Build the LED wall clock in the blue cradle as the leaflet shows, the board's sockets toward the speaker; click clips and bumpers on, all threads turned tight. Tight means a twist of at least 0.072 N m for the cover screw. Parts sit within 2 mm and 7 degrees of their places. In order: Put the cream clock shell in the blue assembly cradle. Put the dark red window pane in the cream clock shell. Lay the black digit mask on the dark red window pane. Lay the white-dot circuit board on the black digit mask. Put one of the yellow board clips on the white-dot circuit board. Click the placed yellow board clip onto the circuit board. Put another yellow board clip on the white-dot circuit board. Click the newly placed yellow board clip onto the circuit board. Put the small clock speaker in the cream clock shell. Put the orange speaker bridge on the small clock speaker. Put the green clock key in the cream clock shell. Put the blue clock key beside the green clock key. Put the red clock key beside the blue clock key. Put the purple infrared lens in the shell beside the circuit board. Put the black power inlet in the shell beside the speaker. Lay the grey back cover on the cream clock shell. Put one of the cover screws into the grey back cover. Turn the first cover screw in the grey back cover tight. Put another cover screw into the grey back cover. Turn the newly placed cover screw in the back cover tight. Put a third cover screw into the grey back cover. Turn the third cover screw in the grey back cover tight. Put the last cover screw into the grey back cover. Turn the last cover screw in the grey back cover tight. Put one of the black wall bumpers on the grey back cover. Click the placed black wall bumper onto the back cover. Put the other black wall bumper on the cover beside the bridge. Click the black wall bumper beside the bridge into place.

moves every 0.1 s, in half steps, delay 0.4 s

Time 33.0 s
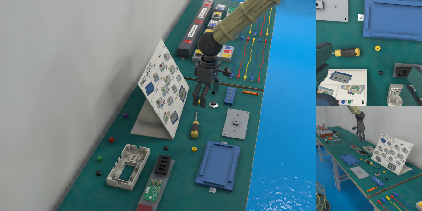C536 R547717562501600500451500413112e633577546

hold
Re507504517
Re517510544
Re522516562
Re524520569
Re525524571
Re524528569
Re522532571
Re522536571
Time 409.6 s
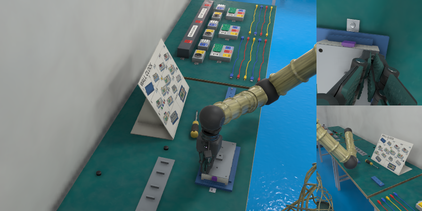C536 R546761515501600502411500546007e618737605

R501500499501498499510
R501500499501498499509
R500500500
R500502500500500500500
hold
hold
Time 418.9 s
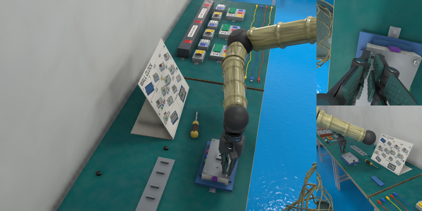C536 R566758510500600502407500537008e588689627

hold
hold
R499502499
R499504499
R500508500501500499500
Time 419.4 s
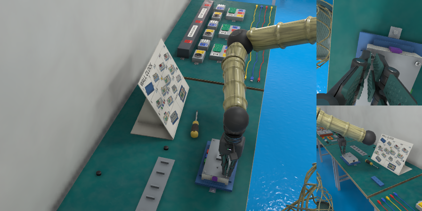C536 R566759510500600502407500537008e588690627

R501510499e491490495
R501508499e486480495
R500504500e486476498
R500504500
hold
hold
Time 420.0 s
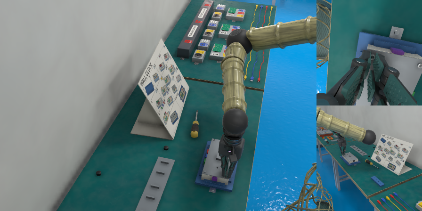C536 R566761510501600503407500537008e587689626

hold
hold
hold
hold
R505504497500540500500e511524497
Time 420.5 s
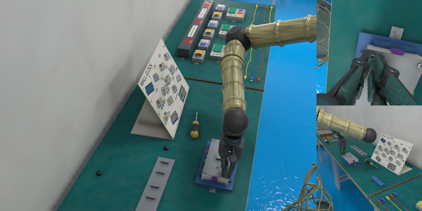C536 R566761510501600502407500537007e585686626

R511504494500580500500e522544496
R512504489500598500500e529558491
R512504487500606500500e532564488
R509504484500610500500e533566484
R505504483500610500500e536568481
R502506483500610500500e537566479
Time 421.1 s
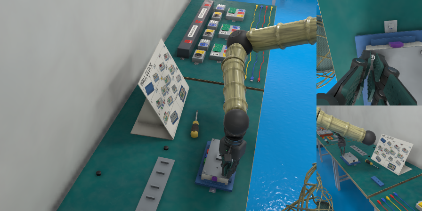C536 R567761509501600502428500569007e587690626

R499506483500610500500e537566477
R495506485500610500500e540566474
R492506485499610501500e542566471
R491506486499610501500e544566469
R490506491499610501500e546566466
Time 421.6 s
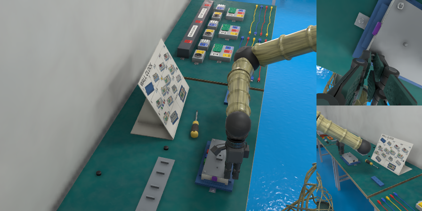C536 R568761505502600501511499599007e596707622

R487506494499610501500e549564463
R484506497499610501500e550562462
R484506499499610501500e553560459
R486506504499610501500e556560456
R486506506499610501500e558558453
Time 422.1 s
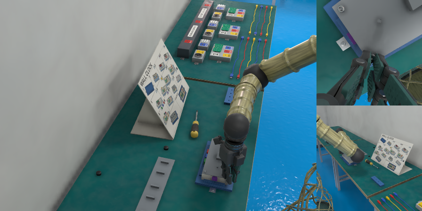C536 R565761502501600499595500531007e607724613

R489506509500610503500e559558448
R492506512500610503500e562556445
R494506513500610503500
R498506514500606503500e534524477
R499506516500602503500e513504504
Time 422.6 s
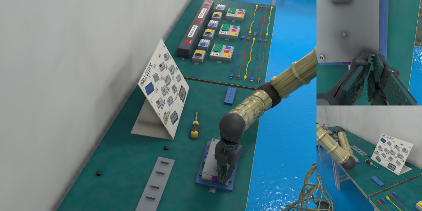C536 R561761502499600499576500435007e620740602

R504508514500600500500e502496515
R506508514500600500500e500494518
R509506514501600501500e500494521
R511506512501600501500e500492521
R513506509501598501500e498492520
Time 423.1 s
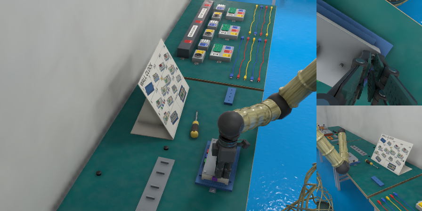C536 R559761506498600501496501400007e630748593

R515506508501598501500e500492518
R514506505500596500500e499494516
R517506502500594500500e499494513
R516506501503584500500e499496510
R508506500501550499500e499498504
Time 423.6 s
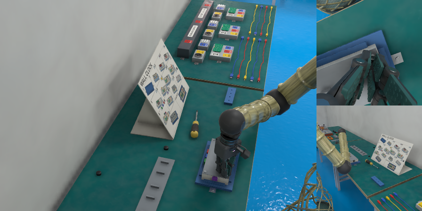C536 R561761509499600502417500444007e630746598

hold
R503506500
R503506500501500499500
hold
R503506500501500499510
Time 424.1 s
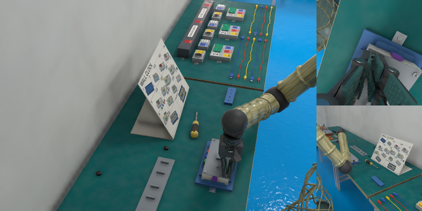C536 R565761510500600502401500517007e629745601

R503506500501500499508
hold
hold
R497504500500490500500
R492502500500456500500e472474526
R486500498501420499500e449454543
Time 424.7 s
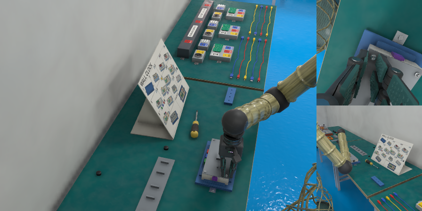C536 R565761510500600503402500518016e629745601

R484500497501400499500e439440547
R483500495500392497500e437436546
R485500492500390497500e438436539
R489500488500390497500e441436533
R492500485499390499500e445438526
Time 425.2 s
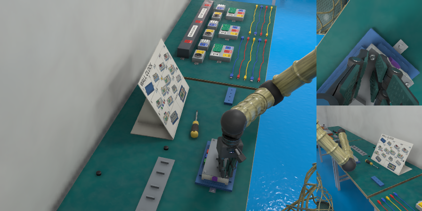C536 R563761510499600503403500477016e624740606

R493500483499390499500e449440521
R498500485499390499500e451442516
R499500486500392497500e453442514
R502500486500392497500e455442511
R506498484499390499500e459444509
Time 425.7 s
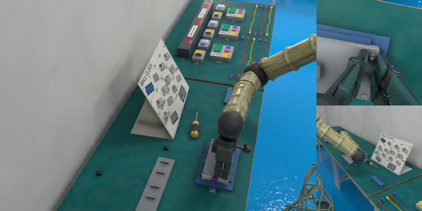C536 R560761507498600502471501404016e607723616

R510498485499390499500e462446509
R512498489499390499500e464446508
R514498494499390499500e466446505
R515498495499390499500e468446503
R517498496500390500500e469446502
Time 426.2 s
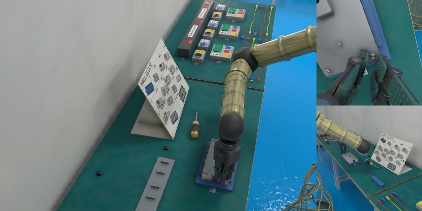C536 R561761503499600500567501426016e594707619

R516498501501390499500e470446503
R514498505500390497500e473444503
R513500506500390497500e475444504
R510500509499390499500e476444503
R509498514499392499500e478442504
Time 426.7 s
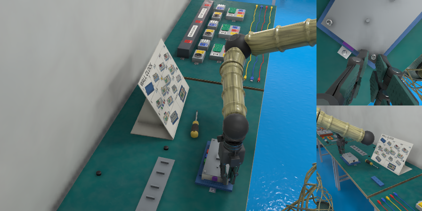C536 R564761501500600499599500510016e585692620

R505498515501394499500e477444501
R504498514501394499500e480448498
R499498513500394500500e481446497
R497498516500396500500e483446495
R495500514500396497500e483448495
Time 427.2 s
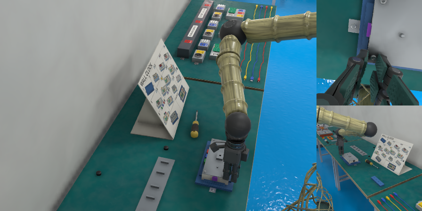C536 R568761504502600500533499595016e578676621

R492500512500396497500e482450490
R489500509501400499500e482452487
R488502508500406500484e485456487
R492502503500438500500e490470491
R496500502500476500500e496486496
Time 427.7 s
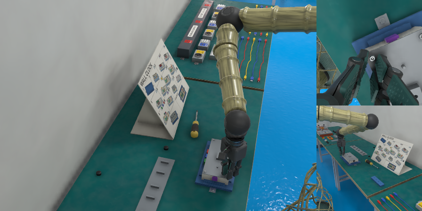C536 R568761508502600502447499585016e573662620

hold
R500500500500502500500
R504500498500532500500e506518505
R510500495500570500500e512536511
R511500491500592500500e516550512
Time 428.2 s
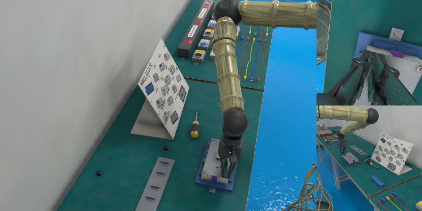C536 R565762510501600502406500534008e569652617

R511500488500602500500e518552510
R509500487500604500500e519554509
R506500484499604501500e519554506
R503500484499604501500e520554505
R501502484500604500500e520554502
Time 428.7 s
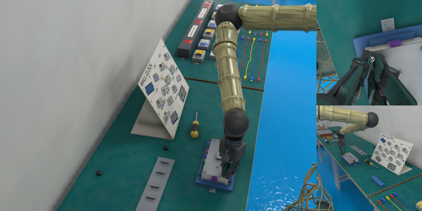C536 R567762508502600502436499577008e572659619

R498502485500606500500e521556500
R495502485500608503500e523558502
R492502485499610501500e524558500
R488500487499610501500e525558499
R487502488499610501500e528558498
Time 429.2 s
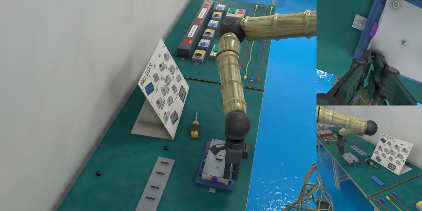C536 R568762505503600501530499596008e577673621

R485502492499610501500e530556497
R484502494499608501500e531556498
R483502498499608501500e532556497
R483502501499610504500e535556497
R485502505499610504500e538556496
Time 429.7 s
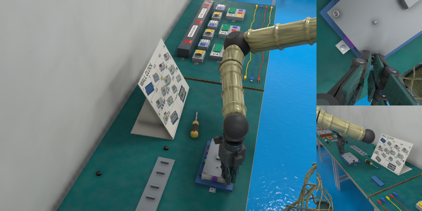C536 R565762502501600500594499533008e583689620

R488502508500610503500e539558495
R488502511500610503500e542558495
R491502513500610503500e544556493
R495502514499610504500e546556493
R497502516502610504500e549558490
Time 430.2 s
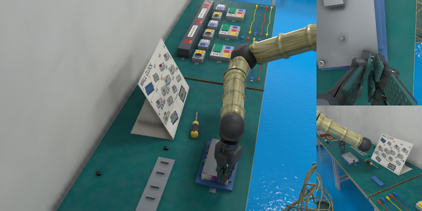C536 R561762503499600500570500428008e592703619

R501502517502610504500e552560484
R504502517502612504500e554560481
R508502515501612501500e557560475
R511502512501610501500e559562467
R513502512503610503500e560564460
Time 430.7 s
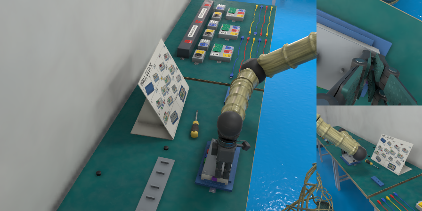C536 R560762507499600501474501404008e604719617

R515502508504606501500e560562454
R514502505503600500500e558556450
R513504504503574500500e545540462
R507504504503534500500e522520482
hold
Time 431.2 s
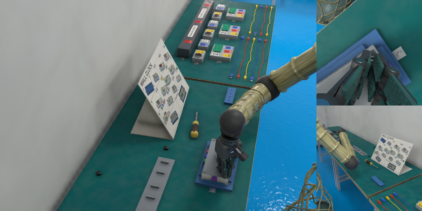C536 R563761509500600502403500474008e620736610

hold
R502504504503498500510
R502504504503498500508
R500504503
hold
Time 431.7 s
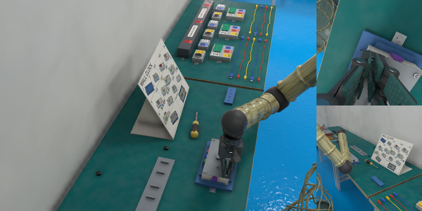C536 R564761509500600502402500518008e629745601

R497504500501492499500
R492502500501460499500
R487500499501424499500e450456541
R484500497501400499500e442444544
R484500491500392497500e437438543
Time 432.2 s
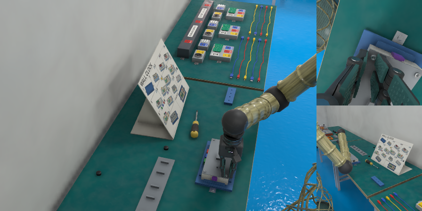C536 R565761510500600503401500517017e629745602

R485500490500390497500e437434540
R488500489499390499500e441436533
R492500485499390499500e445438526
R493500483499390499500e447440520
R496498483499390499500e450440517
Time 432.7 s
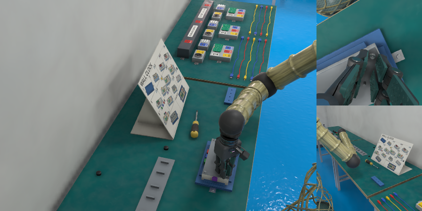C536 R561761509499600503419501442016e617733611

R501498484500390497500e454442513
R503498484500390500500e457442510
R506498484499390499500e458444508
R509500487500390497500e459446507
R511500488500390497500e462446506
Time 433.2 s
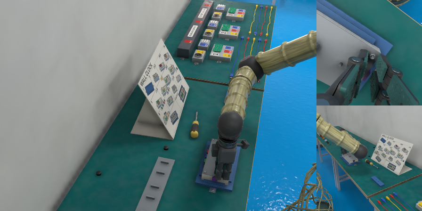C536 R559761505498600501499501400016e601716618

R514498491499390499500e466446505
R515498495499390499500e469446505
R515498498499390499500e469444505
R516498501500392497500e470446503
R514498505501390499500e473446503
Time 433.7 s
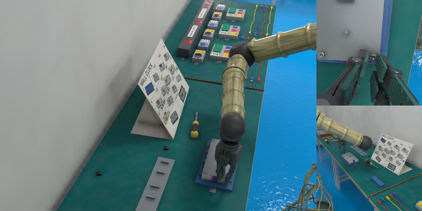C536 R562761502499600499591500458016e590701620

R515498508500390500500e475444501
R513498509499390499500e476444503
R509498511500390497500e477446501
R504498514501392499500e479446500
R502498515501396499500e479442500
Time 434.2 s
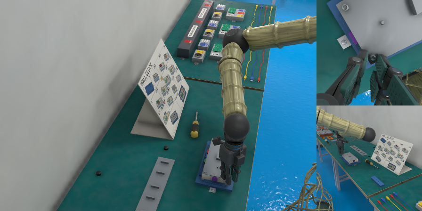C536 R566761502501600500582499557016e582686620

R501500514500396497500e480444498
R498498514500396497500e483448498
R494498513499396499500e484448497
R492500512500396500500e483446493
R491500510500398500500e482448487
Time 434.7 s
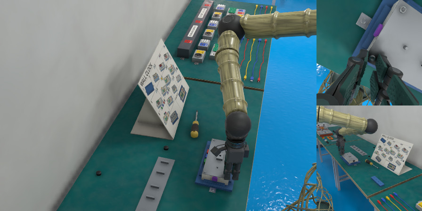C536 R568761506502600501495499600016e575670620

R488502508501404499484e484456485
R490502505501434499500e490472491
R496502502500472500500
hold
R500500500500502500500
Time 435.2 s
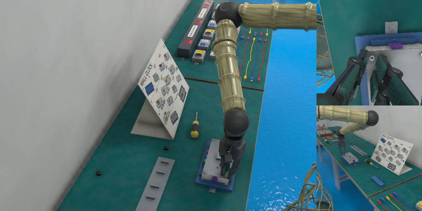C536 R566761509501600502415500553016e571656619

R504500498500530500500e504514504
R508500497500566500500e512534511
R511500491500592500500e515546510
R511502488500602500500e518554510
R509502487500604500500e519554512
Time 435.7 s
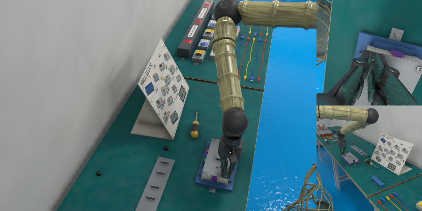C536 R565762510501600503407500536008e569652617

R508502485499604501500e519552509
R503502484499604501500e519552506
R501502484500604500500e521558503
R498502485500606500500e521558500
R493502483499608501500e523558502
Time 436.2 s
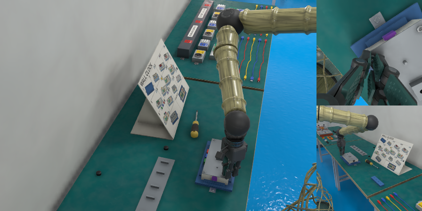C536 R568762507502600502469499595008e573664620

R491502486499608501500e524558500
R488502487499608501500e527558500
R485502490499610501500e528558498
R485502492499610501500e528556498
R483502495500610503500e531558498
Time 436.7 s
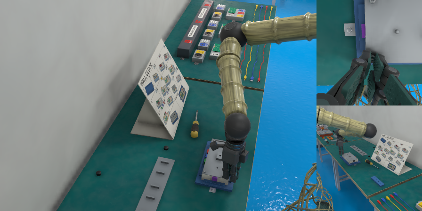C536 R567762503502600500564499577008e579679621

R483502498499610504500e534556498
R485502502499610504500e535554499
R485502505499608501500e537556498
R486502506499610501500e538556496
R488502511500610503500e542558495
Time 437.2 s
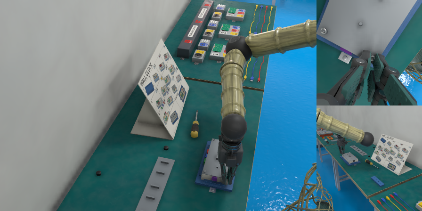C536 R563762502501600500599499484008e586694620

R491502513500610503500e544558493
R494502516500610503500e546556493
R497502516500610503500e548556489
R501502517500610503500e552558484
R504502517503610503500e554560481
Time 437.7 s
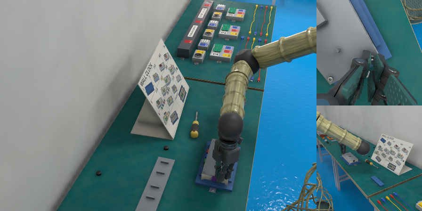C536 R560761504499600500536501407008e596709619

R508504515501610501500e555562474
R511504512501610501500e556562470
R512504511501610501500e560562463
R515504508501606501500e561562455
R514504505501600501500e558558453
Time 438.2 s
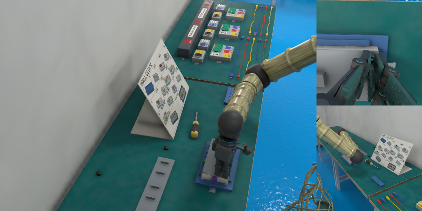C536 R561761508499600502438501421008e609725615

R513504504503576500500e546544461
R507504504503538500500
hold
R502504504
hold
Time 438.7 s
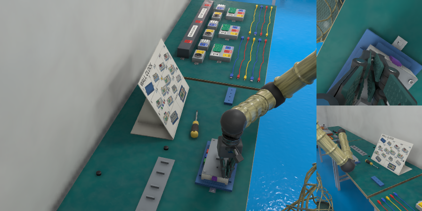C536 R564761510500600502400500507007e626742605

R502504504501500499510
R502504504501500499508
R500504500
hold
R496502499503480500500
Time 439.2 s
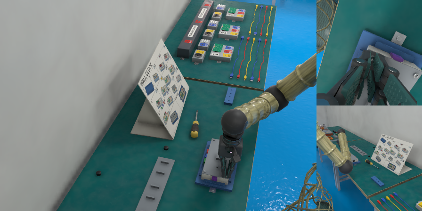C536 R564761510500600502402500518008e629744602

R491500498503442500500e462466531
R487500496501412499500e446450543
R483500495500396497500e439440545
R484500491499390499500e439436542
R487500488499390499500e440436537
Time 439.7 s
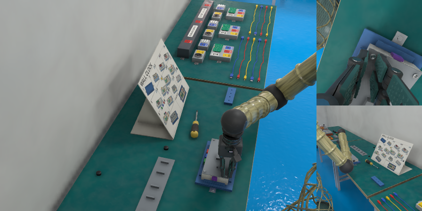C536 R564761510500600503400500507016e628743603

R489498485500390497500e442438529
R492498485500390497500e445438523
R493498483499390499500e449438521
R498498485499390499500e453440517
R501498484499390499500e454442513
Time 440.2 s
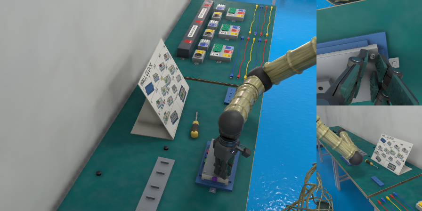C536 R560761508498600503439501421016e612728614

R503498484499390499500e457444510
R508500485500390497500e459446507
R512498487500390497500e462446504
R512498489499392499500e465446503
R515498492499392499500e466444505
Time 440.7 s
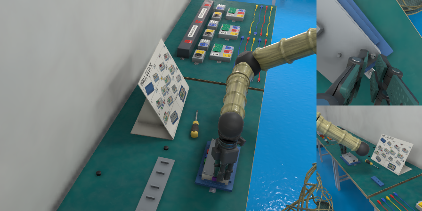C536 R560761504498600500538501407016e598711619

R517500496499390499500e468444503
R514498499500390500500e470446503
R514498502501390499500e472446502
R514498505500390497500e473446503
R515500508500390497500e476446503
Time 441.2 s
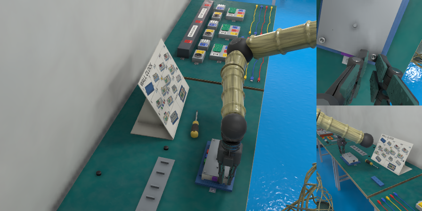C536 R563761501500600499599500485016e587696620

R512498511500390497500e476444500
R508498512500392500500e477442501
R505500515500394500500e480446501
R502498515500394497500e482446500
R499498516500396497500e481446497
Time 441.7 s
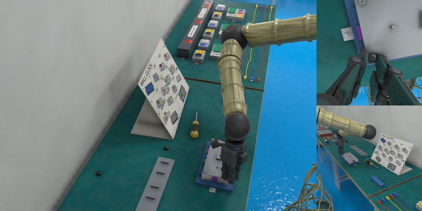C536 R567761502502600500571499571016e580681621

R495498514500396500500e483446495
R492500512500394500500e483448493
R491500510501396499500e482450490
R489502509501402499500e484454488
R489502506501414499484e485460487
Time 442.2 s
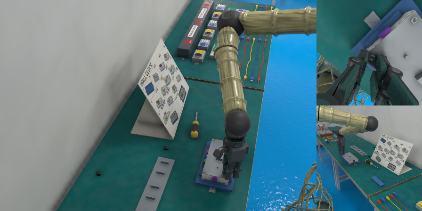C536 R568761507502600501468499595016e574666620

R493500505500448500500
hold
hold
R500500500500510500500
R505500497500544500500e507522507
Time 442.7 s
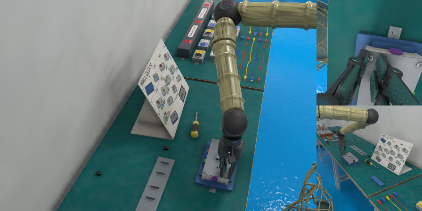C536 R565762510501600503407500536012e569653617

R509500492500580500500e513540512
R509500490500598500500e516550512
R511500488500602500500e518552510
R508500485499604501500e519552512
R506500484499604501500e520556507
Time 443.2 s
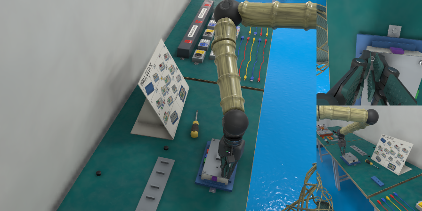C536 R566762509501600503415500553008e570654618

R503500484499604501500e520556505
R499500483499604501500e520554502
R496500483499606501500e521556500
R493500483499608501500e524558500
R489500485499610501500e526558501
